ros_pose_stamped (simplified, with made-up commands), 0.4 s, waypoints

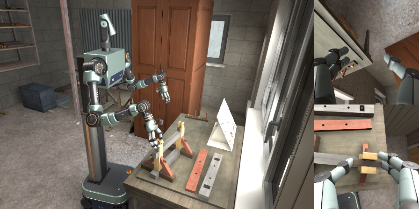R 560 -402 235, 48 -20 -86, -20 -97 11, 50, tips 0 -34 145, 12 30 146, -12 36 147. L 438 342 204, 16 10 -98, -67 74 -4, 72, tips 0 45 145, 12 -45 147, -12 -44 146. Base. Camera 770 -1371 915, -21 89 -40, 97 24 3
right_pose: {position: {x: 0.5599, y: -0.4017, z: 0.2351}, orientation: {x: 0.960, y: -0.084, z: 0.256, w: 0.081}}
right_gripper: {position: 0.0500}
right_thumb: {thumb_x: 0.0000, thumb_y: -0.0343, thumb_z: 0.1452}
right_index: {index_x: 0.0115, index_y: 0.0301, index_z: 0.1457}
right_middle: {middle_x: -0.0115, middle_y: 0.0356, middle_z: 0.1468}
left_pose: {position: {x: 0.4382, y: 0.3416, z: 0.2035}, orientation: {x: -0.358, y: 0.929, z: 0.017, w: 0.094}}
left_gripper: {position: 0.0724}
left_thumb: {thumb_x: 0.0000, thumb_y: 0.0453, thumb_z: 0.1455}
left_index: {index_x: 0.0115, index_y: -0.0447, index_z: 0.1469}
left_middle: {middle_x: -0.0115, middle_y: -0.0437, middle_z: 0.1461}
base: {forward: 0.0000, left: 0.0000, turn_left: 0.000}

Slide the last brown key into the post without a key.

right_pose: {position: {x: 0.5604, y: -0.4019, z: 0.2235}, orientation: {x: 0.960, y: -0.084, z: 0.255, w: 0.082}}
right_gripper: {position: 0.0352}
right_thumb: {thumb_x: 0.0000, thumb_y: -0.0284, thumb_z: 0.1442}
right_index: {index_x: 0.0115, index_y: 0.0302, index_z: 0.1456}
right_middle: {middle_x: -0.0115, middle_y: 0.0277, middle_z: 0.1458}
left_pose: {position: {x: 0.4382, y: 0.3417, z: 0.2035}, orientation: {x: -0.358, y: 0.929, z: 0.018, w: 0.094}}
left_gripper: {position: 0.0727}
left_thumb: {thumb_x: 0.0000, thumb_y: 0.0450, thumb_z: 0.1454}
left_index: {index_x: 0.0115, index_y: -0.0452, index_z: 0.1468}
left_middle: {middle_x: -0.0115, middle_y: -0.0441, middle_z: 0.1461}
base: {forward: 0.0001, left: -0.0001, turn_left: 0.000}
